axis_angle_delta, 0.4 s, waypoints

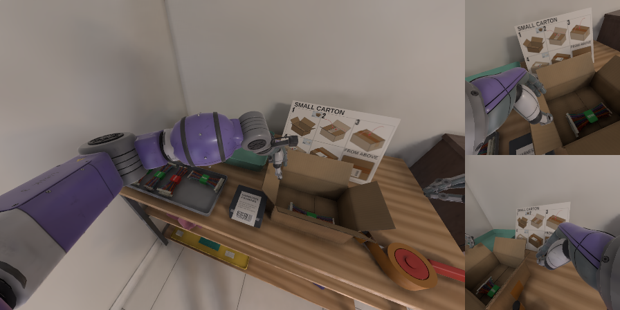R 476 -487 215, 14 74 -66, 99 -7 14, 0, tips 15 41 124, 21 51 126, 4 50 125, -12 51 122. L 521 -93 195, -15 -35 -92, -97 22 8, 49, tips 15 -15 125, 24 -79 125, 7 -79 125, -10 -40 66. Base. Head 9 43. Camera 153 13 577, 73 11 -68, 15 -99 0

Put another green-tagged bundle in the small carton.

right rotation: -0.50 -0.84 -0.20 0.1; thumb: 0.0 0.2 -0.1; index: 0.0 -0.3 -0.1; middle: 0.0 -0.1 -0.1; ring: 0.0 0.0 0.0
left position: 2.8 16.4 -2.7; rotation: -0.38 -0.87 -0.31 4.6; gripper: 4.9; thumb: 0.0 0.0 -0.1; index: 0.0 0.0 0.0; middle: -0.1 0.0 0.0; ring: 0.0 0.0 -0.1
base: 0.0 0.0 0.0
